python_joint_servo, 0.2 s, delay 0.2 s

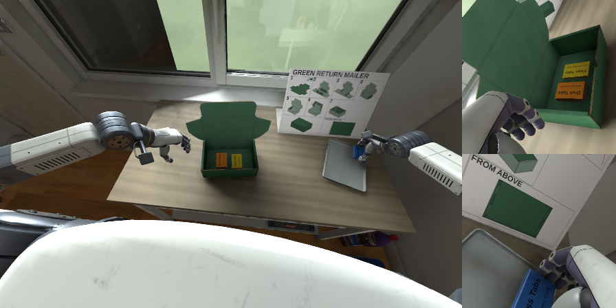R joints 54 66 -74 78 54 -40 43, 603 -497 789, 0 1 -100, 96 -27 0, 70, tips 15 4 124, 21 89 125, 4 90 125, -13 89 121, -28 87 109. L joints 6 80 -21 136 64 -51 14, 393 254 894, 0 0 -100, -79 62 0, 52, tips 15 -13 124, 21 -80 125, 4 -80 126, -12 -81 121, -27 -83 109. Torso joints 678. Base. Head 10 57. Camera 119 12 1376, 54 9 -84, 17 -99 0
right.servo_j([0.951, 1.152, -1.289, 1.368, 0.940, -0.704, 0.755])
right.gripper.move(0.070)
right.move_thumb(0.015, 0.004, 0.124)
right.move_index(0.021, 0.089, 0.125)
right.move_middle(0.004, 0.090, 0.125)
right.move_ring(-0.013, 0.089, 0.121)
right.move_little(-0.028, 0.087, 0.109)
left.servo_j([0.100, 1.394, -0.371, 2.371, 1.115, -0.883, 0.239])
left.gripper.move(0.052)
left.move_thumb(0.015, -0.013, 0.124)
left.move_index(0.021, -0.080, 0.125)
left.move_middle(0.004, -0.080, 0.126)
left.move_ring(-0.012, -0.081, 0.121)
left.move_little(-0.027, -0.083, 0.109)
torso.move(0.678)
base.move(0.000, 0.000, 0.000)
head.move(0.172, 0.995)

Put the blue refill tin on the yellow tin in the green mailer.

right.servo_j([0.979, 1.203, -1.255, 1.597, 0.883, -0.842, 0.842])
right.gripper.move(0.055)
right.move_thumb(0.015, 0.022, 0.124)
right.move_index(0.021, 0.079, 0.125)
right.move_middle(0.004, 0.085, 0.125)
right.move_ring(-0.012, 0.086, 0.121)
head.move(0.174, 0.993)
